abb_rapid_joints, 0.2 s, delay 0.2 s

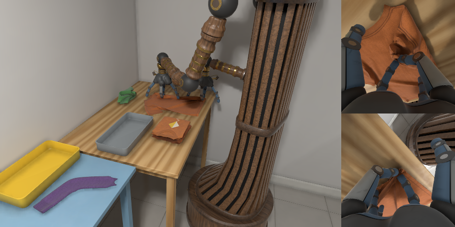R joints -8 -19 -5 120 -2 -101 -96, 380 -158 827, 0 0 -100, -33 94 0, 1, tips 0 -12 175, 115 0 177, 0 9 174, -116 0 177. L joints -1 17 -28 84 8 -100 151, 617 25 837, 0 0 -100, 53 -85 0, 0, tips 0 11 175, 116 0 177, 0 -9 173, -116 1 176. Torso joints 529. Base. Camera -483 1291 1580, 55 -69 -47, -77 -63 2
T_ROB_R: MoveAbsJ [-8.4,-18.8,-5.3,120.0,-1.7,-101.3,-96.2], vmax, fine, tool0;
T_ROB_R: g_MoveTo 0.9;
T_ROB_R: Set_thumb [0.0,-11.6,175.1];
T_ROB_R: Set_index [115.4,0.0,176.8];
T_ROB_R: Set_middle [0.2,8.9,173.7];
T_ROB_R: Set_ring [-115.8,0.1,177.1];
T_ROB_L: MoveAbsJ [-0.9,17.3,-27.6,84.4,7.8,-99.6,150.6], vmax, fine, tool0;
T_ROB_L: g_MoveTo 0.3;
T_ROB_L: Set_thumb [0.0,11.1,175.1];
T_ROB_L: Set_index [116.0,-0.1,176.7];
T_ROB_L: Set_middle [0.4,-8.8,173.3];
T_ROB_L: Set_ring [-116.3,0.5,176.5];
Set_torso [529.2];
Set_base [0.0,0.0,0.0];

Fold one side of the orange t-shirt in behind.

T_ROB_R: g_MoveTo 29.6;
T_ROB_R: Set_thumb [0.0,-24.3,178.4];
T_ROB_R: Set_index [142.1,0.0,160.5];
T_ROB_R: Set_middle [0.3,24.8,178.9];
T_ROB_R: Set_ring [-142.5,0.1,160.4];
T_ROB_L: g_MoveTo 0.0;
T_ROB_L: Set_thumb [0.0,6.3,172.3];
T_ROB_L: Set_index [116.0,0.0,176.6];
T_ROB_L: Set_middle [-0.2,-1.9,169.2];
T_ROB_L: Set_ring [-115.9,0.4,176.7];
Set_base [-0.1,0.0,0.0];
